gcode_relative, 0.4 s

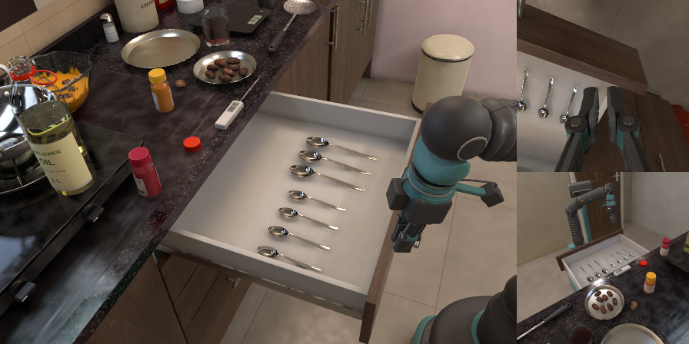R 350 223 193, 13 -1 -99, -40 91 -6, 8. Camera 335 710 778, 34 -64 -68, -91 -41 -7

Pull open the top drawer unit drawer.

G91 G1 X-12.4 Y-15.0 Z-21.7 A-3.2 B-4.5 C15.0 S0.0
